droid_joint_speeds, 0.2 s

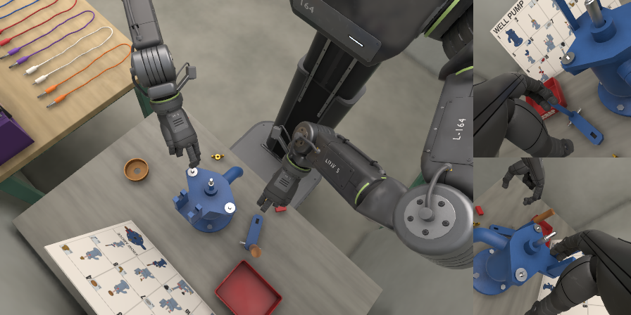R joints 48 51 -71 115 68 -50 -21, 440 -99 299, 11 -1 -99, 24 97 2, 78, tips 13 -6 105, 20 85 105, 5 85 106, -9 34 55, -18 32 50. L joints 82 25 -140 126 19 -80 139, 356 112 215, -3 -1 -100, -99 -16 3, 48, tips 12 -9 104, 20 -70 105, 6 -69 105, -8 -34 55, -18 -33 50. Torso joints 898. Base. Camera 616 144 962, -34 -20 -92, -68 73 9

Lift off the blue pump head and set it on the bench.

[0.36, -0.47, -0.03, -0.63, 0.47, -0.20, -0.90, 0.04, 0.000, 0.000, 0.000, 0.000, 0.000, 0.000, 0.000, 0.000, 0.000, 0.000, 0.000, 0.000, 0.000, 0.000, 0.000, 0.15, -0.06, 0.32, -0.07, 0.68, -0.05, 0.29, 0.40, 0.000, 0.000, 0.000, 0.000, 0.000, 0.000, 0.000, 0.000, 0.000, 0.000, 0.000, 0.000, 0.000, 0.000, 0.000, -0.002, 0.000, 0.000, 0.00]
